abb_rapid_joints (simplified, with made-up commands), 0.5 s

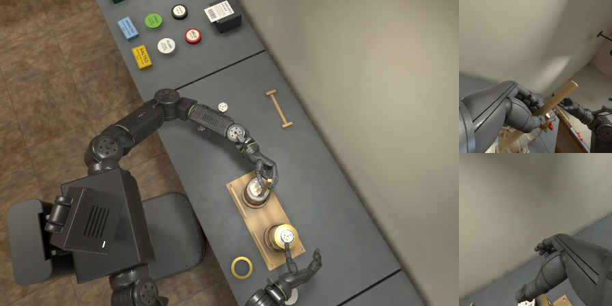R joints 31 55 -7 123 55 -63 92, 550 -240 1079, 44 78 -45, 87 -50 -2, 76, tips 13 -5 105, 18 83 105, 3 84 105, -11 84 102, -23 84 88. L joints 55 38 -58 99 137 -25 21, 522 -26 1042, -37 -93 6, -93 37 -1, 9, tips 12 -29 104, 19 -50 105, 4 -50 105, -8 -36 47, -18 -35 43. Torso joints 653. Base. Camera 353 -159 2009, 9 27 -96, 95 -31 0
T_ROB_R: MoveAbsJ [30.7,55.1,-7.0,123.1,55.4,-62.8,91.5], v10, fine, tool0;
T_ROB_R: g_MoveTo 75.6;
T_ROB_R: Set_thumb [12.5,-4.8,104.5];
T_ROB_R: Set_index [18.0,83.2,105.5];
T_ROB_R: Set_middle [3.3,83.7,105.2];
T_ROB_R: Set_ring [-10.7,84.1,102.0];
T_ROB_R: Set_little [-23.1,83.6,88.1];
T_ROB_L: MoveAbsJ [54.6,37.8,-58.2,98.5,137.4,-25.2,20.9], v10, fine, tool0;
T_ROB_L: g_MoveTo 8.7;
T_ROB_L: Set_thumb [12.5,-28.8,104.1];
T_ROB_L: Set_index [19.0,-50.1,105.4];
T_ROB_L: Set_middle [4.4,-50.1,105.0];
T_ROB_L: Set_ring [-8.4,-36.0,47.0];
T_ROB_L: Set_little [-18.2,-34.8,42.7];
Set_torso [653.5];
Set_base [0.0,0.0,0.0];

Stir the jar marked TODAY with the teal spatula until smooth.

T_ROB_R: MoveAbsJ [30.7,55.1,-7.0,122.9,55.5,-62.6,91.4], v10, fine, tool0;
T_ROB_R: g_MoveTo 75.9;
T_ROB_R: Set_thumb [12.1,-5.6,104.6];
T_ROB_R: Set_middle [3.3,83.3,105.2];
T_ROB_R: Set_ring [-10.7,84.3,102.0];
T_ROB_R: Set_little [-23.0,83.8,88.0];
T_ROB_L: MoveAbsJ [51.8,41.2,-58.5,105.8,138.6,-20.6,20.8], v80, fine, tool0;
T_ROB_L: g_MoveTo 0.0;
T_ROB_L: Set_thumb [15.2,-47.2,96.3];
T_ROB_L: Set_index [18.3,-38.6,100.4];
T_ROB_L: Set_middle [4.5,-43.3,101.1];
T_ROB_L: Set_ring [-8.5,-36.2,47.0];
T_ROB_L: Set_little [-17.9,-34.8,42.6];
Set_base [-0.2,0.1,0.0];
